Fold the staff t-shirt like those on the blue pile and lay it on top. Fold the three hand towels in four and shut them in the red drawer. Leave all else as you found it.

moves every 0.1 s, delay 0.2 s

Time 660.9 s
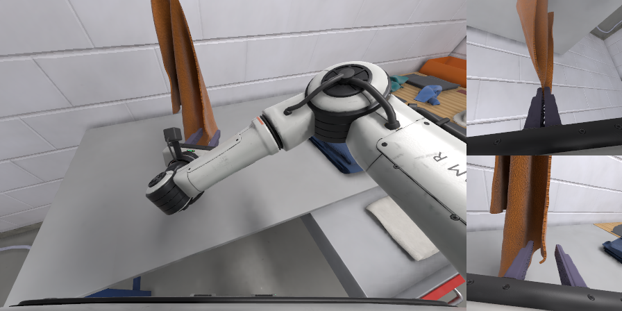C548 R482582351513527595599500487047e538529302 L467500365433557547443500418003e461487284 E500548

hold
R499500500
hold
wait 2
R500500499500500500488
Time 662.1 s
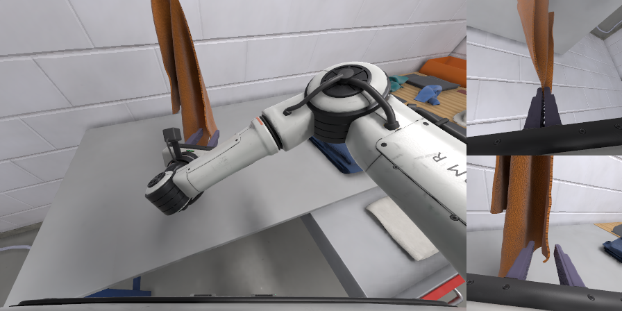C548 R481582351513527595599500487035e538529302 L467500365433557547443500418003e461487284 E500548

hold
R500500500
hold
R500500500500500500489
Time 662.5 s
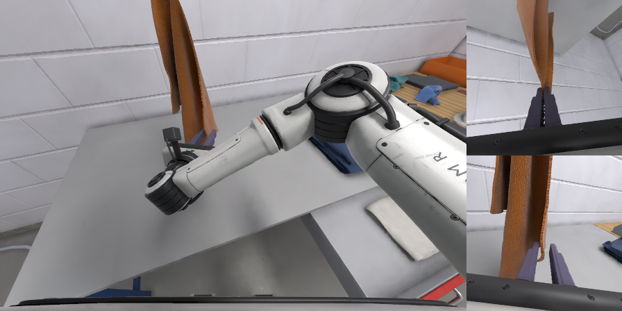C548 R481581351513527595599500487023e538529302 L467500365433557547443500418003e461487284 E500548

hold
hold
hold
hold
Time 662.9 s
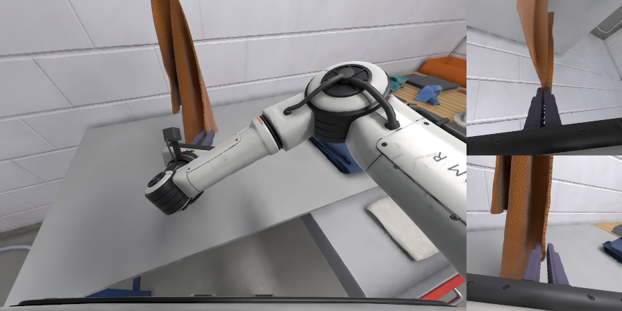C548 R481581351513527595599500487012e538529302 L467500365433557547443500418003e461487284 E500548

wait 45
R500500500500500500494
R500500500500500500494
R500500500500500500494
R500500500500500500495
hold
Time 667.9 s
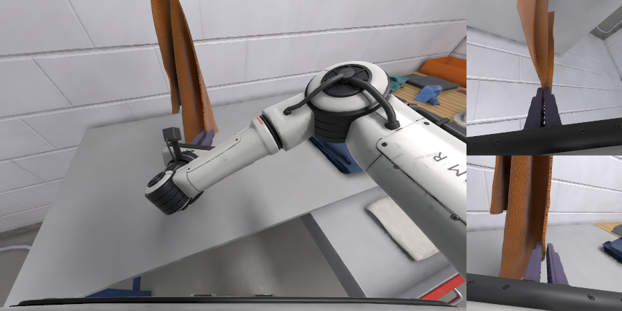C548 R481581351513527595599500487004e538529302 L467500365433557547443500418003e461487284 E500548

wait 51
R503497501499498498500 L498500500500499499500
R505493502497496496500 L495501499500498497500
R508488503496495495500 L492502499500498495500
R509485503496493493500e519473500 L490502499500498494500
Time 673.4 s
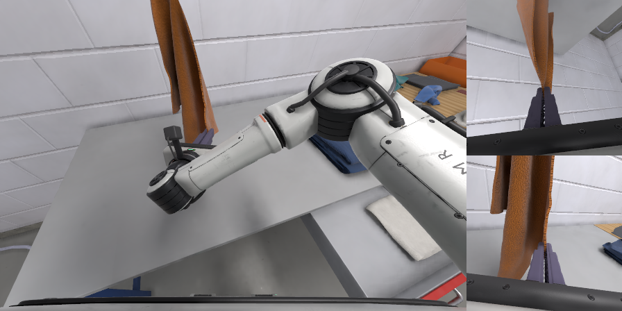C548 R482581351511528595599498489004e539528302 L466500365433558546444501417003e461487284 E500548

R511483505495492491500e520462496 L489504499501497492500
R513482505493491490500e526464495 L488505499501497491500
R514482505493490490500e531471495 L487506500501497491500
R513482505493490490500 L488507500501497491500
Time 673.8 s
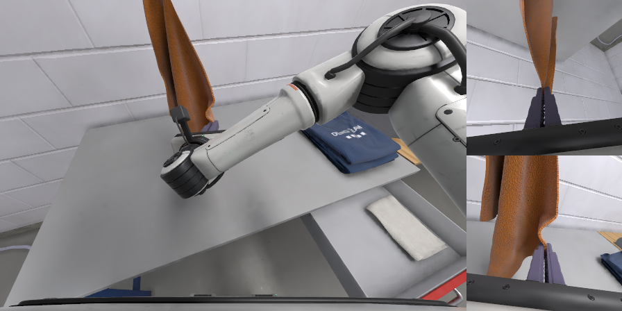C548 R487573353503536593599484503004e550512301 L461502365439565544448509415003e453485285 E500548

R512483505493490490500 L488508499501497491500
R512484504493491490500 L488509499500497491500
R512485504494491490500 L488509499500497491500
R512485504494490490500e529489492 L488510499501496491500
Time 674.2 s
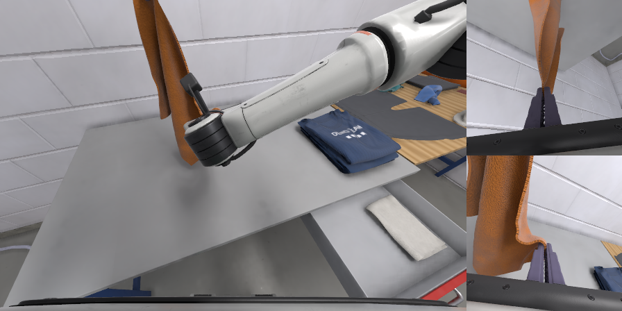C548 R493565355496545589593470520003e564503298 L456505364446573543453517413003e443485286 E500548

R512486504493490490500e528492492 L489510499501496491500
R511488504493490490500 L489510499500497491500
R511489503494490490500 L489510499501497491500
R510491503494490490500 L489511499501497491500e477501497
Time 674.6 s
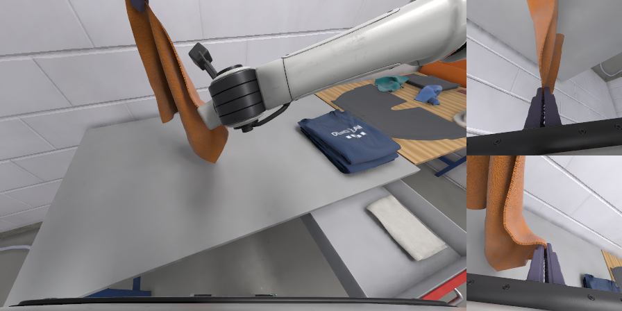C548 R497560357491553584585460535003e573499296 L451509364453578541459523411003e436486286 E500548

R510491503493490490500 L490512499501497491500
R510492503493490489500 L490511499501497491500
R509492502494490490500 L490513499500497491500
R509493502494490490500 L490514499500497491500
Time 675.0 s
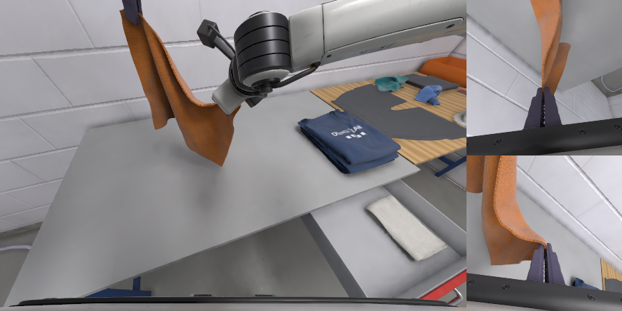C548 R502555358487564576569451553003e582495291 L446515363463584541468530410003e423488285 E500548

R509494503493490490500 L490516499501497491500
R509494503493490489500 L490517498501497491500
R509494502493490489500 L491518498501497491500
R509494502494490490500 L491519498500497491500
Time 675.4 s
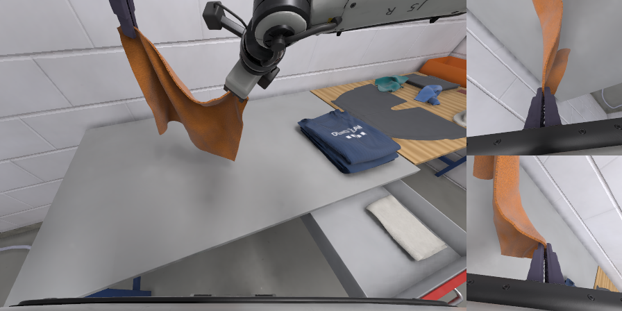C548 R506552360487573567552448568003e585494289 L441522363473587541476535409003e413492284 E500548

R509495502494490490500 L491520499500497491500
R509496502493490489500 L491522499501497491500
R508496501493490489500 L491523499501497491500
R508496501494490490500 L491524498501497491500e478513492
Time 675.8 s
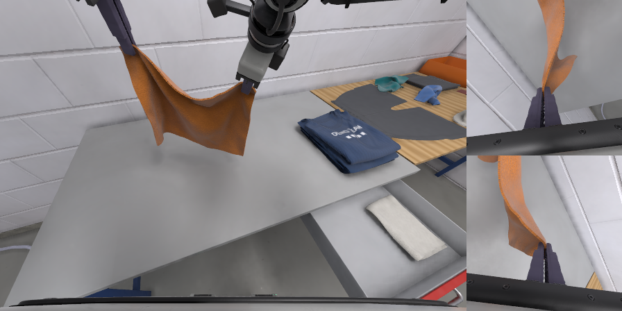C548 R510550360489580559535448578003e585494289 L438529362482590541484538409003e405496283 E500548

R508497502494490490500 L492524498501497491500
R508498502494491490500 L493524498501497491500
R506498501495492491500 L493523498500497492500
R505499501495493492500 L494519499500498493500
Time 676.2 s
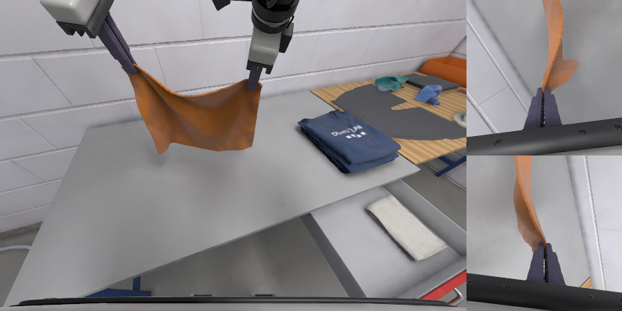C548 R514548361495588548512453587003e582494291 L434541361494591542495542409003e392505279 E500548

R504500501496494494500 L496514499500498495500
R503500501498496496500 L497510499500498497500
R502500500499498498500
L500501500
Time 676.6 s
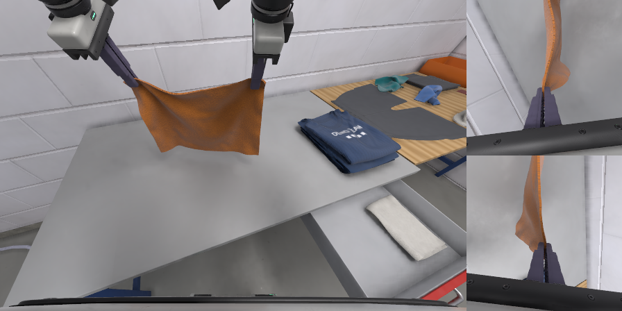C548 R516548362499590543501457590003e579494292 L432548361499591542500542409003e388509277 E500548

L500500500
hold
hold
hold
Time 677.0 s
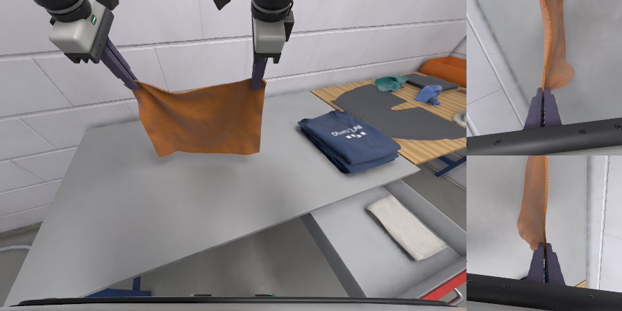C548 R516548361500591542499458591003e579494292 L432548361499591542501542409003e388510277 E500548

hold
hold
hold
hold
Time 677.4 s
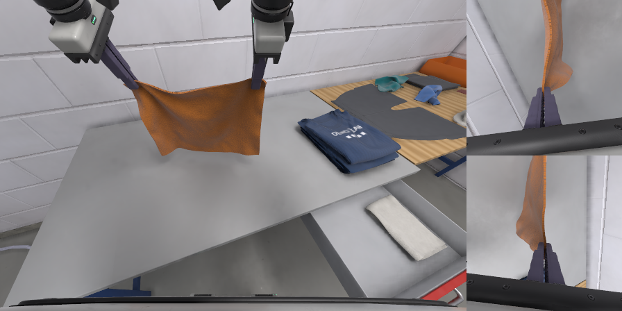C548 R516548361500591542499458591003e579494292 L432548361499591542501542409003e388510277 E500548

hold
hold
hold
hold
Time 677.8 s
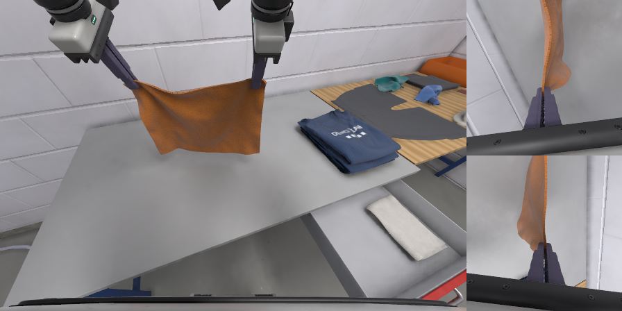C548 R516548361500591542499458591003e579494292 L432548361499591542501542409003e388510277 E500548

hold
hold
hold
hold
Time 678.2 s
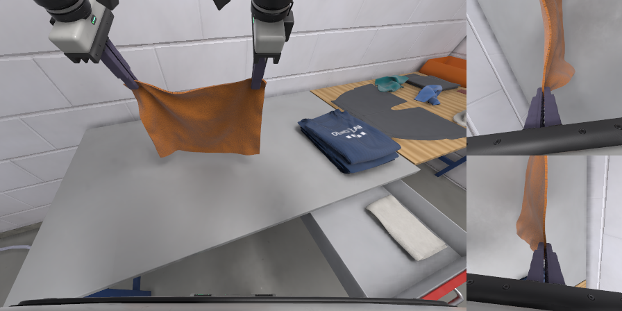C548 R516548361500591542499458591003e579494292 L432548361499591542501542409003e388510277 E500548

hold
hold
hold
hold
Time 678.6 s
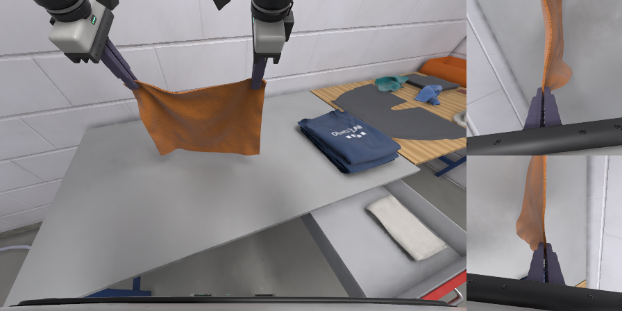C548 R516548361500591542499458591003e579494292 L432548361499591542501542409003e388510277 E500548

hold
hold
hold
hold
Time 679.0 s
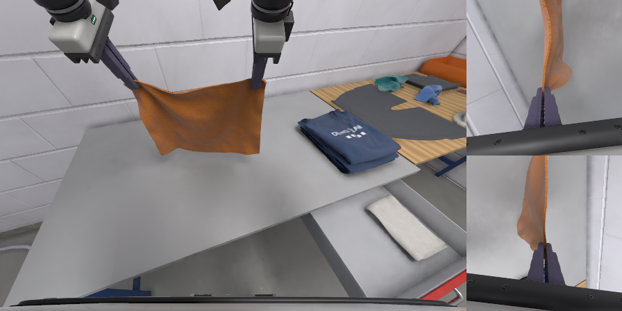C548 R516548361500591542499458591003e579494292 L432548361499591542501542409003e388510277 E500548

hold
hold
hold
hold
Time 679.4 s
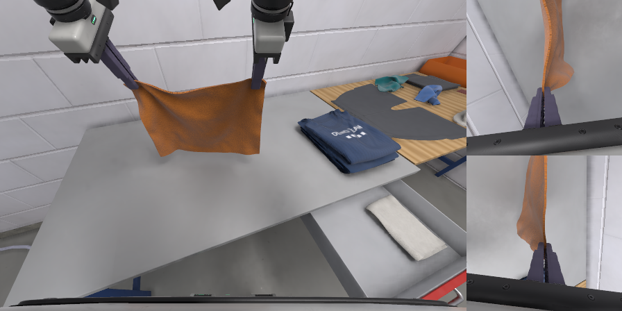C548 R516548361500591542499458591003e579494292 L432548361499591542501542409003e388510277 E500548

hold
hold
hold
hold
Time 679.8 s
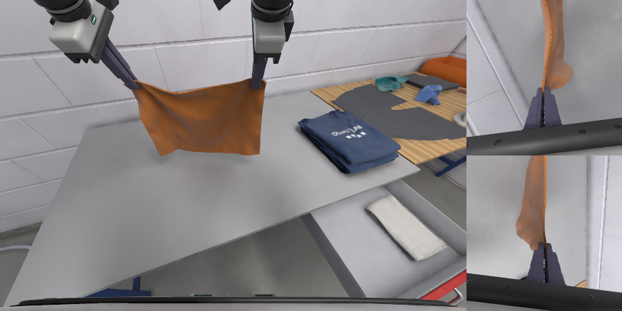C548 R516548361500591542499458591003e579494292 L432548361499591542501542409003e388510277 E500548

hold
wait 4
R501505502 L499505501
R502511503 L497511503
R503516503 L496516504
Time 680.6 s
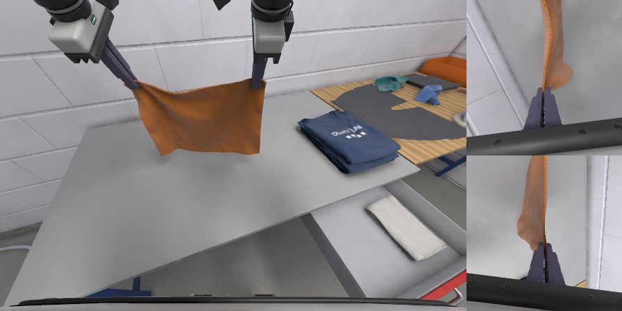C548 R516549362500591542499458591003e579495292 L432549361499591542501542409003e387510277 E500548

R503518501e504503501 L496518501
R502519495 L498519495
R501518488499500500500 L499520488
R501519481 L500518481499500499500
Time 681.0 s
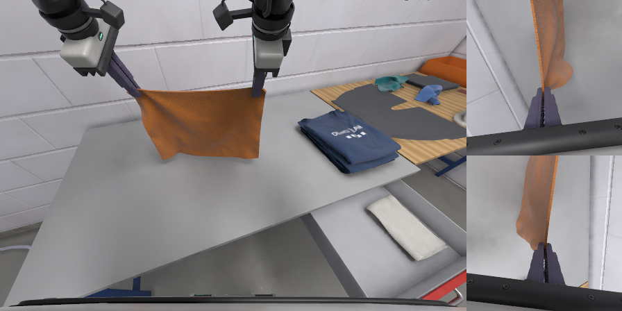C548 R517557362500591542499458591003e581497293 L430557361499591542501542409003e385514276 E500548

R500518476498500500500 L500517476498500499500e488505487
R500517475498500500500 L500517474497500500500e489504487
R500517476497500500500 L500517476497500500500e491505490
R500517477496500500500 L499518477497500500500
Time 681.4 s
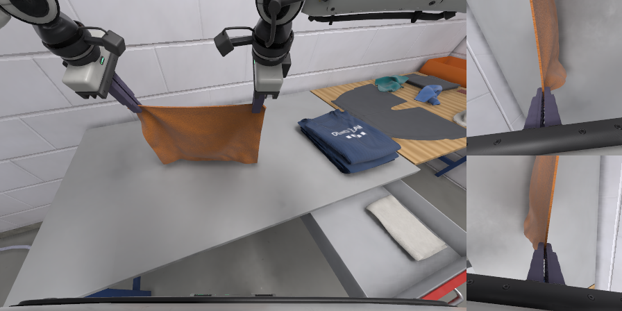C548 R517564353500591541499459591003e584497292 L430564353500591541501541409003e381516272 E500548

R500518477496500500500 L500518478496500500500
R500518477497500500500 L500518477496500500500
R500518478496500500500 L500518477496500500500
R500518478496500500500 L500518478496500500500
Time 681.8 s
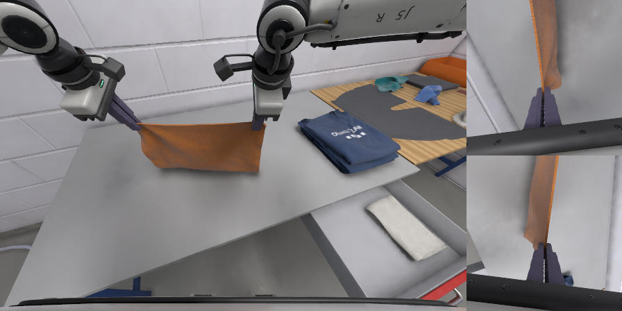C548 R517573342500593536500464593003e587499292 L430573341500593536501536407003e376520266 E500548

R500519479495500500500 L500519479495499500500
R500519479495500500500 L500519479495499500500
R500519479495500500500 L500519479495500500500
R500520478495500500500e500503501 L499520478495500500500
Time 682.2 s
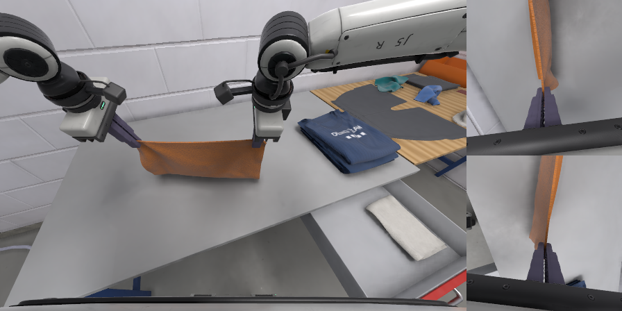C548 R517581333500595530500470595003e588501293 L431581332499595530501530405003e374523263 E500548

R500520479495499500500 L499521478495500500500e496504493
R500519479495500500500 L500520479495500500500
R500520479495500500500 L500519480495500499500
R500521479495500500500 L500520479494500499500
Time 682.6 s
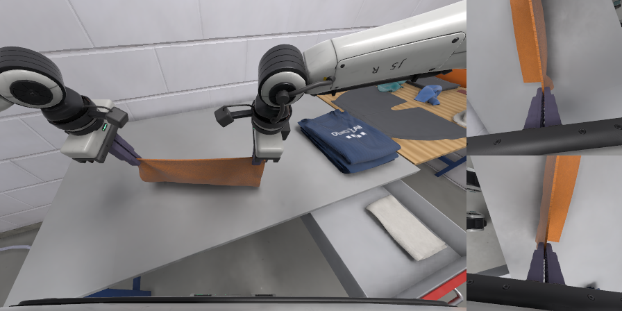C548 R517589324500597524499476597003e588502293 L430589324499597524501524403003e372525261 E500548

R500520479495500500500 L500520479494500500500
R500519478494500500500 L500519479494500501500
R500519479495500500500 L500519479494500500500
R500517482495500500500 L500517481495500500500
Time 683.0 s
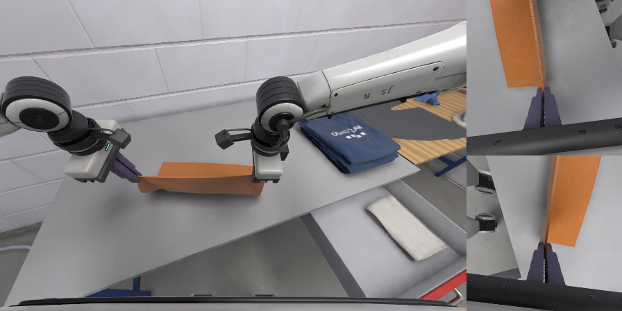C548 R517599314500599516499484599003e588507296 L431599313500599515501515401003e371529258 E500548

R500514485496500500500 L500515484496500500500
R501511488497500500500 L500511488497500500500
R501508491498500500500 L500507492498500500500
L500504496
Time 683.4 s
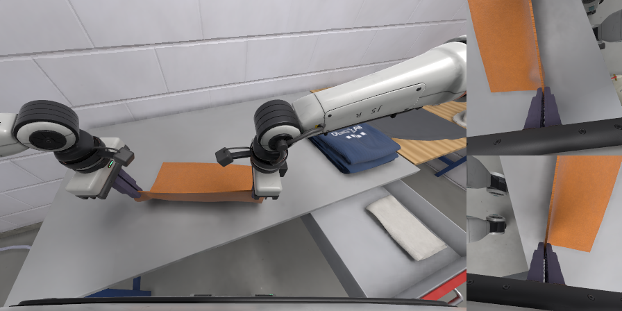C548 R517605307500599510499490599003e587509297 L431605307500599510501510401003e370530257 E500548

R500501499499500500500 L500501499499500500500
hold
hold
L500500500
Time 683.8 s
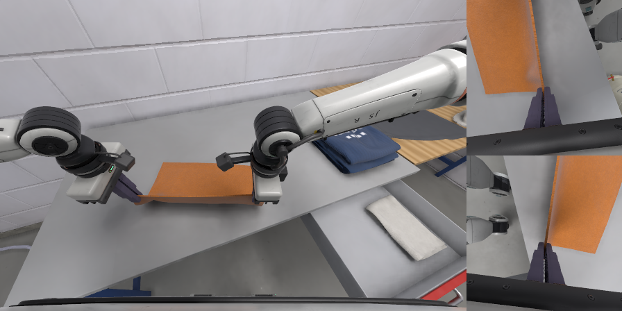C548 R518606306500600509499491600003e587511297 L431606305500600508501508400003e370531256 E500548

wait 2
R500498502 L500498504
R500496505499500500500 L500496509499500500500
R500495508498500500500 L501495514498501500500
R501495510497500500500 L501495517497501500500e507493514
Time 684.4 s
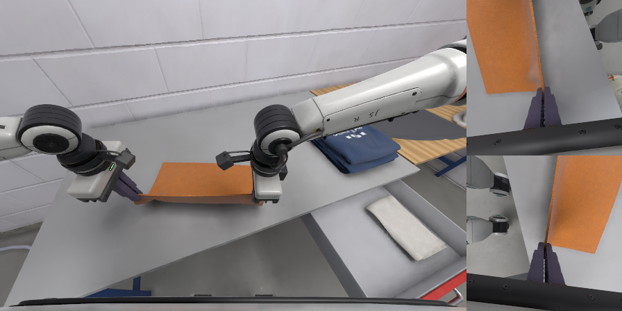C548 R518605307500600508499492600003e587511297 L431606307500600508501508400003e370531258 E500548

R501495512497501500500 L500495521497500500500e509491516
R501496515497501500500 L501495523497500500500e510495518
R501497517497500500500 L501497524497501500500e511498519
R501498518497500500500 L500499524497501500500e512498519
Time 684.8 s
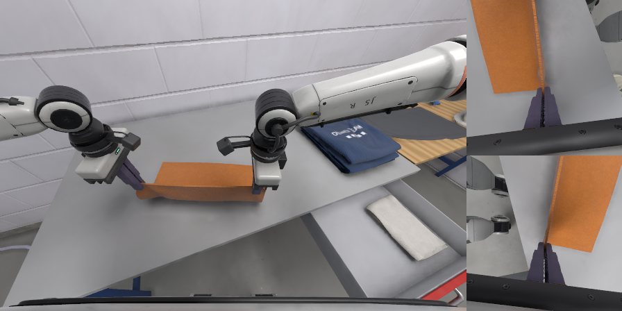C548 R518603311500600504500496600003e588511297 L431603315500600504500504400003e373528263 E500548

R501500519497501500500 L500500524497501500500e513498519
R501502521497501500500 L501502524e513497517
R501505523 L501505524498500501500e514500518
R501507524498500500500 L500507525498500500500e514504518
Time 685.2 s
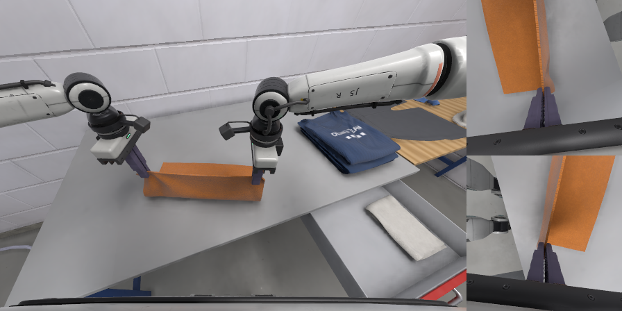C548 R518603319500600499501501600003e587513298 L431603325500600499499499400003e378528271 E500548

R501510525498501500500 L500510524498501500500e514504517
R501512525498501500500 L500511523e515505517
R501512523 L501511522499500501500e516503516
R501512522499500500500 L501511522498500500500
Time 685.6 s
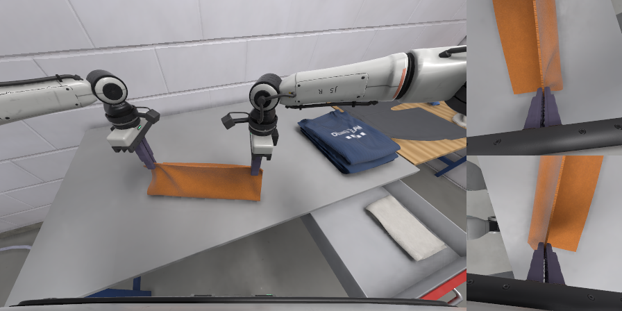C548 R518608332500600495502505600003e582520301 L431608337500600495498495400003e386529281 E500548

R501513522499501500500 L500513521498501500500
R501514521499501500500 L500516520
R501517519499501500500 L501517519499501500500
R501518518498501500500 L501518518
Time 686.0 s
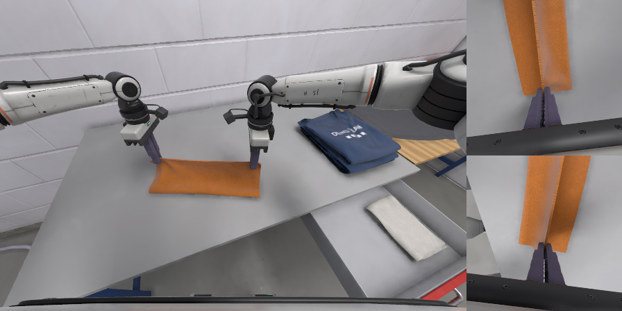C548 R519613341500600492503508600003e577525304 L431613346500600492497492400003e394532288 E500548

R501520516 L501520516499501501500
R501520513499501500500 L500520514498501501500
R501519510 L500519510
R501517507499500500500 L501517506499500500500
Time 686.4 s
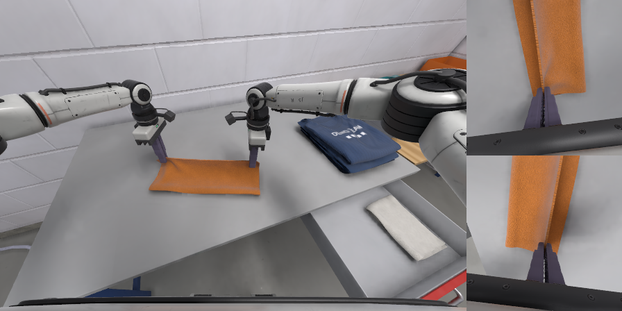C548 R519620347500599490504510599003e573531305 L432621353499599490496490401003e400536293 E500548

R500513504 L500513504
R500510502 L500509503
L500505501500501500500
R500502501
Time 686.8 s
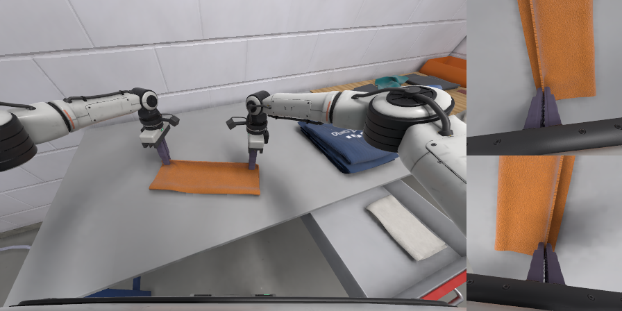C548 R519627350500599488504512599003e568537306 L432627355500599488496488401003e405541296 E500548

hold
R500500500
R500499500500500500506 L500500500500500500510
R500499502 L500500502500500500506
R500499504499500500514 L500499504500500500515
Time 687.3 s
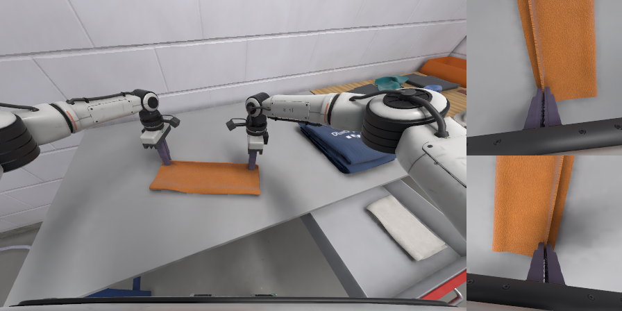C548 R519628350500599488504512599003e568538306 L432628356499599488495488401003e406542296 E500548

R500499505 L500499505
R500498505500500500509 L500499505499500500524
R500498505 L501498505
R500499505500500500509 L500498505500500500522
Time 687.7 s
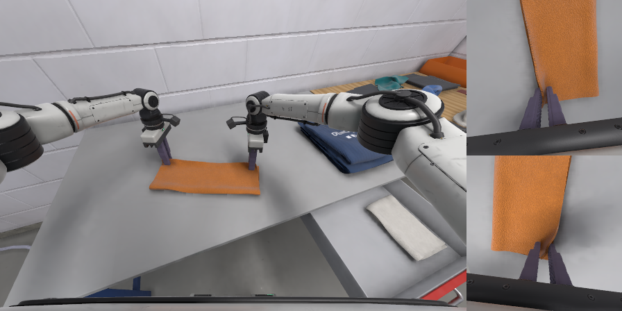C548 R519628352500599487504513599017e566539306 L432628357499599488495488401012e407542297 E500548

R500499505 L499498505
R500499505 L500499505
R500499503
hold
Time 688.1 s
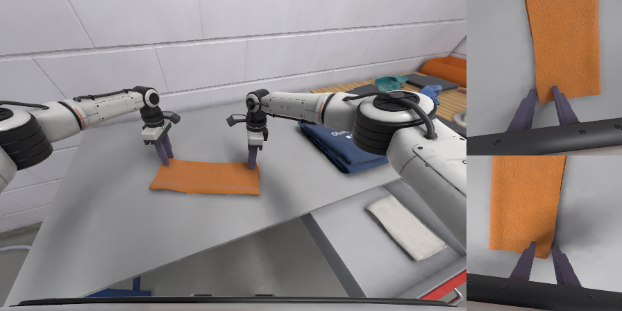C548 R519627354500599487504513599035e564539306 L432627359500599488495488401036e410542298 E500548

hold
R501494501501503500500 L499493502501502500500
R503487502502506500504 L499485503502505500503
R505480502502508500500 L498478503502508500500e495484499
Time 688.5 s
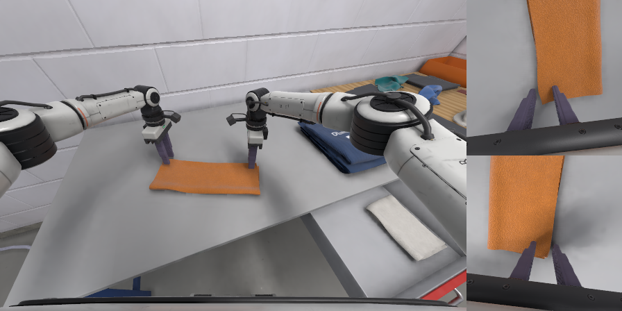C548 R519627355500599487504513599035e564539306 L432627360500599488495488401036e411542298 E500548

R506477502502511500505 L498477503502511500505e494485497
R508479502502513499500 L498485503502514499500e493491496
R510482500501515499500 L497495501501515498500
R511485499500516499500e512485497 L497499500501516498500
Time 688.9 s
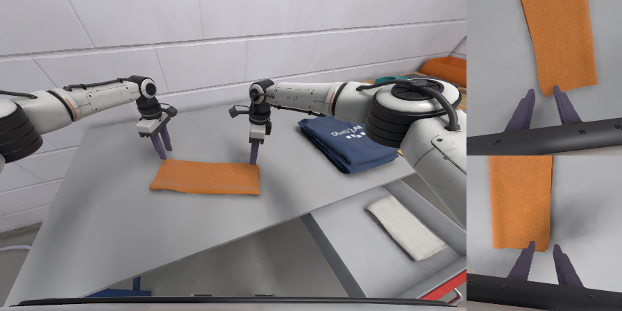C548 R521619356498600491516509598040e569534306 L431619361498600491484491402041e409537298 E500548

R511486499501516499503 L498500499502517498500
R512486499501516499500 L497500498502517498500
R512487497500516499500 L497500498501516498503
R513488497500516499500 L498500498501516498500
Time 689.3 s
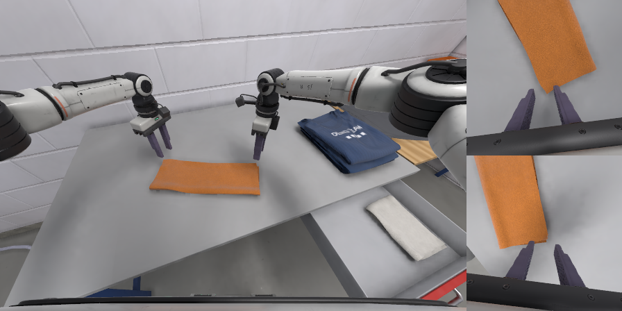C548 R526612356498600493539507592043e574527304 L430617362499600494460494409041e406536296 E500548

R514489497500516499503 L498501497502516498504
R514489496501517499500 L498501495502517498500
R514490495501517499500 L497500495501517498500
R515490495500516500500 L497500494501516498500
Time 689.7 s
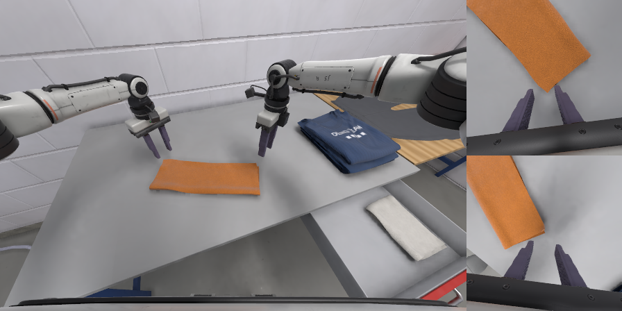C548 R532606354498600495564506577046e583522302 L429618360501600497436498424045e400537293 E500548

R516491494500516500503 L498500493501516498500
R516492494501516499500 L498500492502517498503
R517493493501516498500 L498501492502517498504e489497493
R517493492500516499500 L497501491501516498500
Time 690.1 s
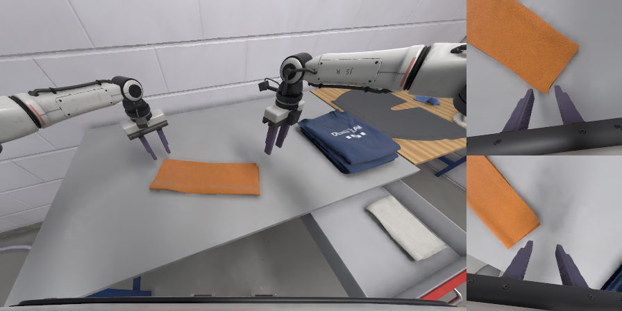C548 R538602352497600496579505561049e588519299 L428618358503600498420501440045e397537291 E500548

R518494491500516499503 L498500490501516498500
R519495490500516499500 L498501488501516498500
R519495490500516499500e515490488 L498501487501516498500
R520496489500516499500 L498501487502517498500
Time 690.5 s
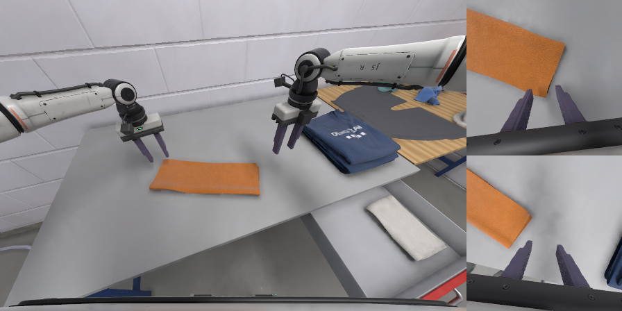C548 R546599349498600498592502540052e596515295 L427618354506600499408505462049e392536287 E500548

R520497489500516499500 L498501486502516498503
R519498490501514499500 L498501486501514498500
R516499490501511499503 L498501488500512499500
R512500492500509499500 L499501491500509499500
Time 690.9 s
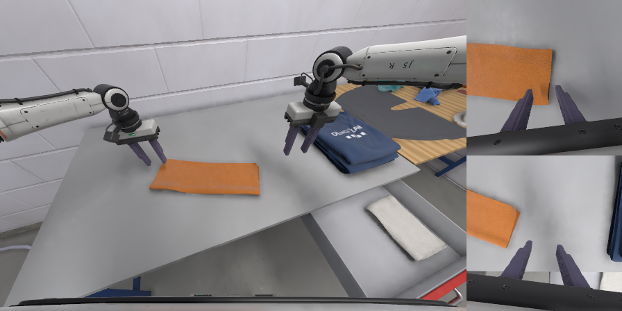C548 R554597344499600499599501516052e603512290 L426618348509600500401509487049e386537282 E500548

R509501495499506500500 L499501493500507499500
R505500497499503500500
hold
hold
